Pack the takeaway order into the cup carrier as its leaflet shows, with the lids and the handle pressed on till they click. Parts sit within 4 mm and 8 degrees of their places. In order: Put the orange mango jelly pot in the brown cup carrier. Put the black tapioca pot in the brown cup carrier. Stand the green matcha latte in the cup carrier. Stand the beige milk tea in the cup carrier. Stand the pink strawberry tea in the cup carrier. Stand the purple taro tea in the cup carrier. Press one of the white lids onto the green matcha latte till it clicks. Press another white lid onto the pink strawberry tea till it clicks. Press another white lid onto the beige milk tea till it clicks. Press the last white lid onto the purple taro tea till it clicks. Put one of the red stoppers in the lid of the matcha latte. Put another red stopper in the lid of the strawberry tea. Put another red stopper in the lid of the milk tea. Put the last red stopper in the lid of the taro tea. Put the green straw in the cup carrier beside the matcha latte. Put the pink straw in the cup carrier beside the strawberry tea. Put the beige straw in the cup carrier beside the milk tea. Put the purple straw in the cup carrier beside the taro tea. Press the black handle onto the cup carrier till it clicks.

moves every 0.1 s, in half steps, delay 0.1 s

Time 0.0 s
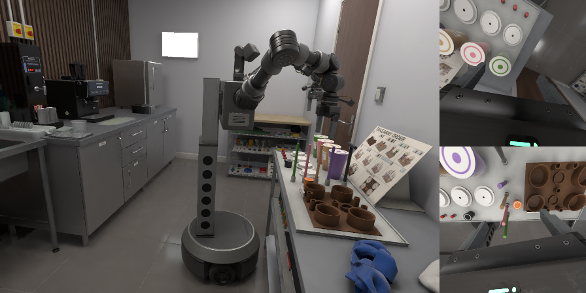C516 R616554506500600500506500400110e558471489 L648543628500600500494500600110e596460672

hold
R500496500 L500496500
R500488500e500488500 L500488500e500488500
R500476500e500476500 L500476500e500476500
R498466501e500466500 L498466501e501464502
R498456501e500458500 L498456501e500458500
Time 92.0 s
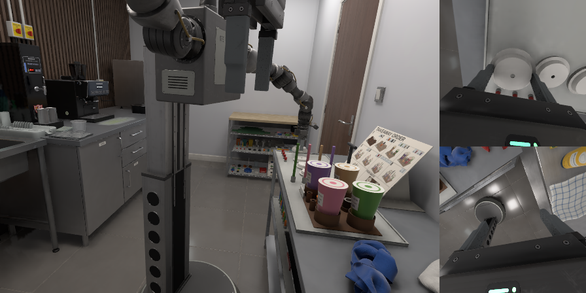C516 R510504333500600500460500408110e450421343 L634599621501600500485500401079e586493602

L495426414
L496444400
L497454393
L496458391
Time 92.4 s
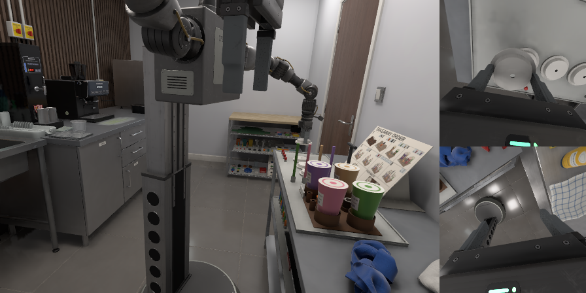C516 R509504333500600500460500408110e450421343 L633583601501600500484501401079e581481609

L493458390
L492458388
L493460390e529484473
L496460391e536478465
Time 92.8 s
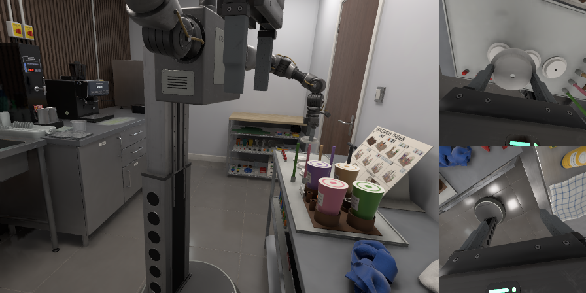C516 R509504333500600500460500408110e450421343 L632576581501600500485500401079e584478607

L495460389
L493458390
L494458392
L496460391
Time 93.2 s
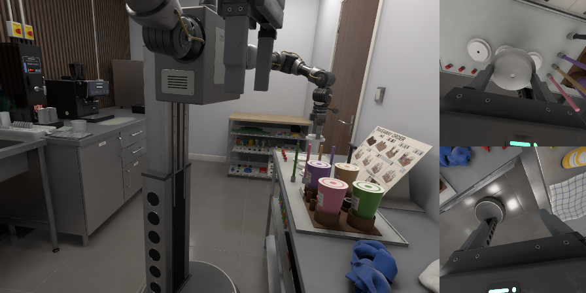C516 R510504333500600500460500408110e450421343 L631567559501600500485500401079e591475600

L495464389e546468433
L494466387e545466424
L493470386e544464413
L492478388e540468413
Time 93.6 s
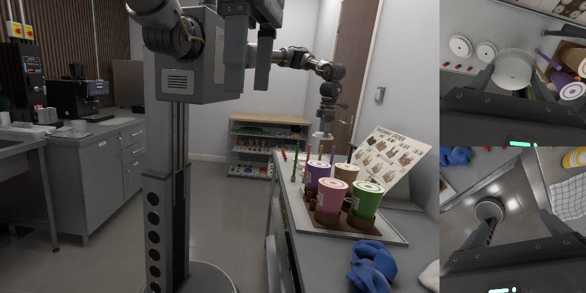C516 R510504333500600500460500408110e450421343 L630560536500600500485500401079e600469586

L493482386e537474403
L495488385
L495494385
L494498383
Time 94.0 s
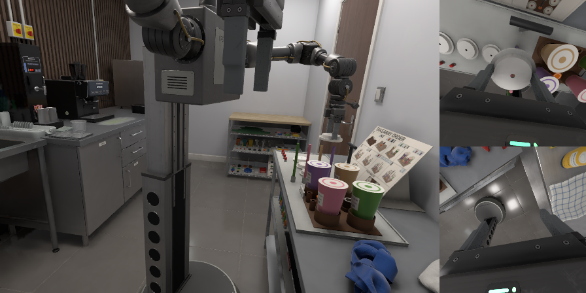C516 R509504333500600500460500408110e450422343 L628557512500600500485500401079e607464567

L494504383
L493506386
L492508384
L494508383
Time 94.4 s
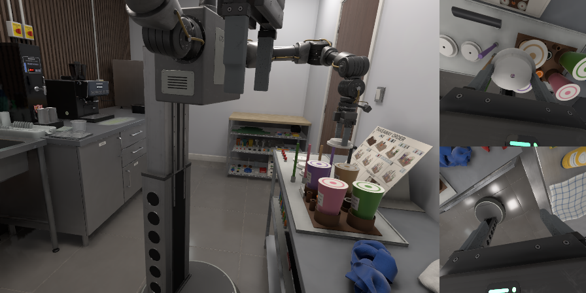C516 R510504333500600500460500408110e450421343 L627558486500600500485500401079e612466540

L495510385e492506387
L495512385
L495512385
L493514386
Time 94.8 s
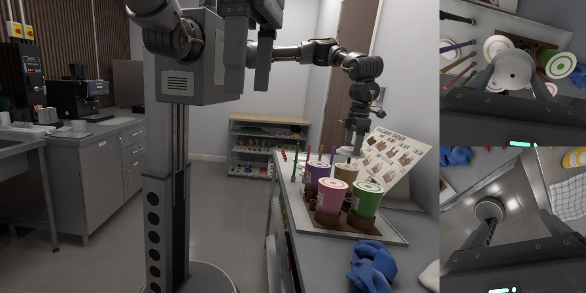C516 R510504333500600500460500408110e450422344 L626560465500600500485500401079e610468521

L493514386
L494516387
L495518394
L495526414
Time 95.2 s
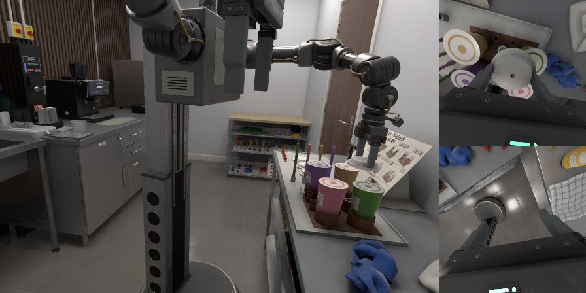C516 R510504333500600500460500408110e450422344 L625563441499600500485500401079e601473496

L497532440
L500534470
L502528492
L504516503
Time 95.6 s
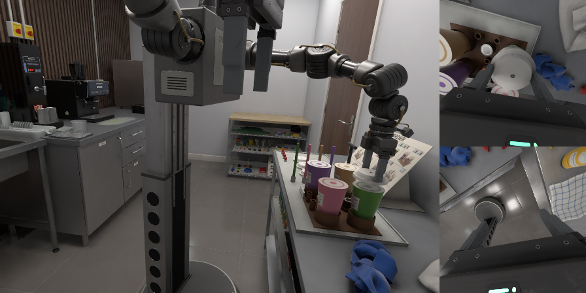C516 R509504332500600500460500408110e450422344 L624569430500600500484500401079e589481478

hold
hold
hold
hold
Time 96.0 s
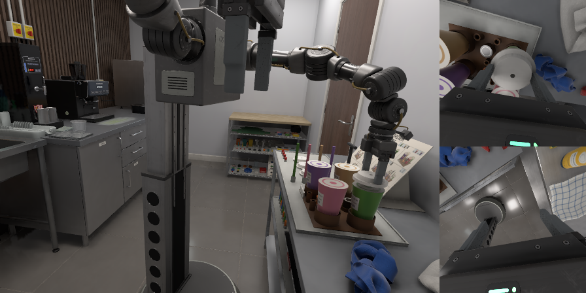C516 R510504333500600500460500408110e450422344 L624571430500600500485500401079e588482478

hold
L501512502
L501522502
L500526500
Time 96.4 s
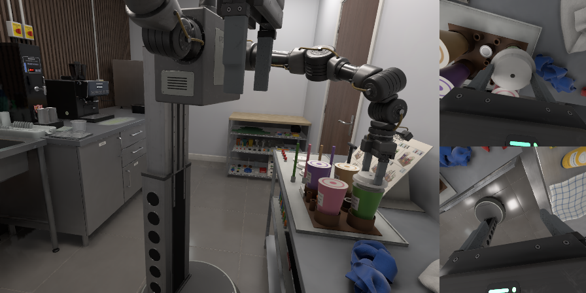C516 R509504333500600500460500408110e450422344 L624572431500600500485500401079e588483477

L500522500
L500522500
L500518500
L500514500
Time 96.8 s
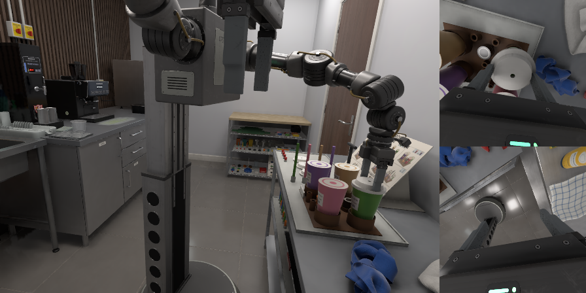C516 R509504333500600500460500408110e450422344 L624577430500600500485500401079e586488476

L500512500
L500506500
L500502500
L500500500
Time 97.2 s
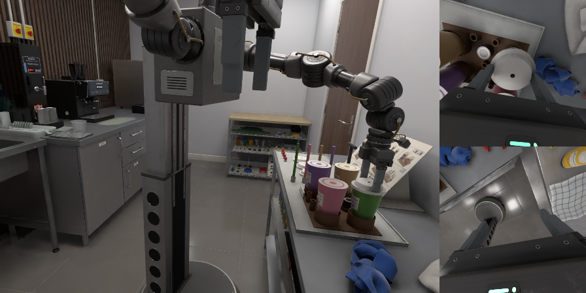C516 R509504333500600500460500408110e450422344 L624577430500600500485500401079e585488475

hold
hold
hold
hold
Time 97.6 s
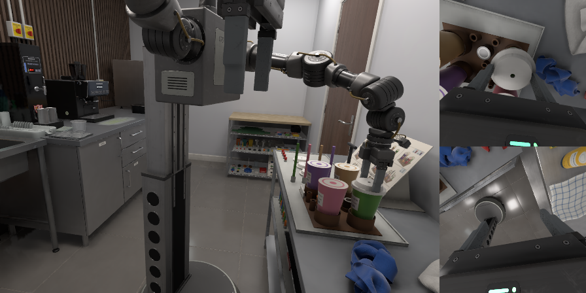C516 R509504333500600500460500408110e450422344 L624577430500600500485500401079e586488476

hold
L500502500
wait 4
L500502500500500500514
L500502500500500500513
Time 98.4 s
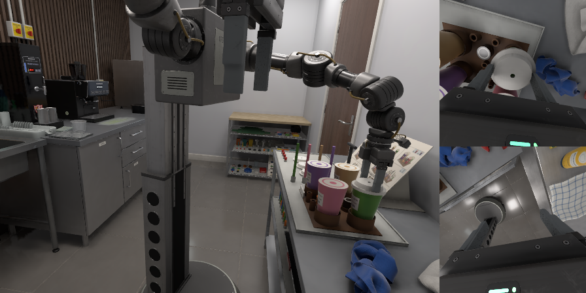C516 R509504333500600500460500408110e450422344 L624577430500600500485500401079e586488476

hold
hold
hold
hold
L499486507
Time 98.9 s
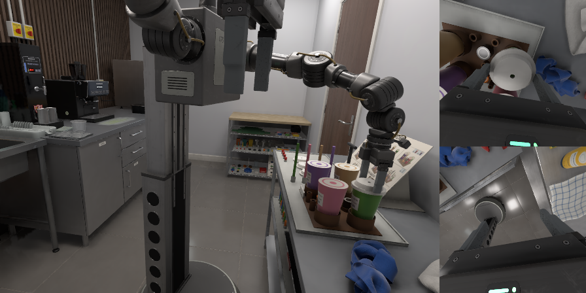C516 R510504333500600500460500408110e450422344 L624577430500600500485500401092e586488476

L500462516
L504450541500498500500
L504456575
L505466602
